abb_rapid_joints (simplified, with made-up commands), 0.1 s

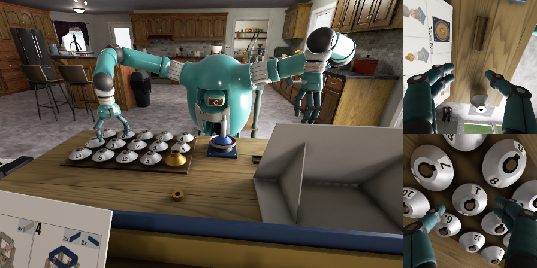R joints 123 84 -109 99 -74 71 68, 509 -347 59, 0 -1 -100, -84 54 0, 91, tips 0 -55 145, 12 53 147, -12 53 147. L joints 135 105 -97 110 -70 96 -131, 415 398 204, 0 -1 -100, -95 -30 0, 57, tips 0 37 146, 12 -37 147, -12 -37 147. Torso joints 413. Base. Camera 1119 260 423, -86 -28 -42, -31 95 0
T_ROB_R: MoveAbsJ [122.5,83.9,-108.9,99.2,-74.3,71.4,67.9], v10, fine, tool0;
T_ROB_R: g_MoveTo 91.3;
T_ROB_R: Set_thumb [0.0,-55.1,145.3];
T_ROB_R: Set_index [11.5,53.4,146.9];
T_ROB_R: Set_middle [-11.5,53.4,146.9];
T_ROB_L: MoveAbsJ [134.5,105.4,-96.7,110.2,-69.5,96.2,-130.7], v10, fine, tool0;
T_ROB_L: g_MoveTo 56.6;
T_ROB_L: Set_thumb [0.0,37.1,145.7];
T_ROB_L: Set_index [11.5,-36.6,146.6];
T_ROB_L: Set_middle [-11.5,-36.7,146.9];
Set_torso [412.5];
Set_base [0.0,0.0,0.0];

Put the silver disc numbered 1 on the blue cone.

T_ROB_R: MoveAbsJ [119.5,82.6,-108.9,98.1,-74.1,68.7,67.1], v150, fine, tool0;
T_ROB_R: Set_thumb [0.0,-54.9,146.1];
T_ROB_R: Set_index [11.5,53.8,146.9];
T_ROB_R: Set_middle [-11.5,53.8,146.9];
T_ROB_L: MoveAbsJ [134.5,105.4,-96.7,110.3,-69.5,96.2,-130.6], v10, fine, tool0;
T_ROB_L: g_MoveTo 56.5;
T_ROB_L: Set_thumb [0.0,37.3,145.7];
T_ROB_L: Set_index [11.5,-36.0,146.5];
T_ROB_L: Set_middle [-11.5,-36.8,146.9];
